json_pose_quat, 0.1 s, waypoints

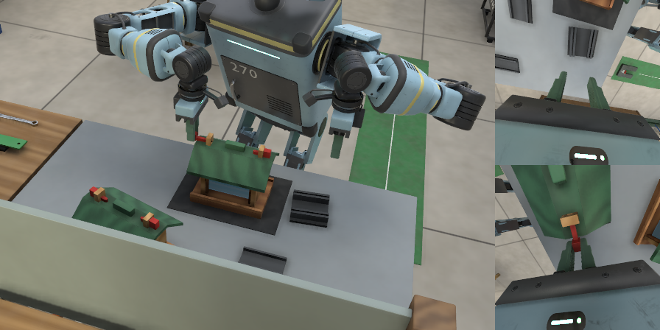R 443 -6 178, 0 0 -100, 97 26 0, 13. L 349 353 242, -1 1 -100, -97 -26 1, 40. Base. Camera 1330 632 1022, -67 -35 -65, -51 86 6
{"right": {"position": [0.443, -0.006, 0.178], "rotation": [0.001, -0.609, -0.793, -0.001], "gripper": 0.013}, "left": {"position": [0.349, 0.353, 0.242], "rotation": [0.002, -0.794, 0.607, 0.008], "gripper": 0.040}, "base": [0.000, 0.000, 0.000]}

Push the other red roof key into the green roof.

{"right": {"position": [0.440, 0.004, 0.177], "rotation": [0.002, -0.611, -0.792, -0.006], "gripper": 0.000}, "left": {"position": [0.350, 0.353, 0.242], "rotation": [0.005, -0.795, 0.606, 0.005]}}
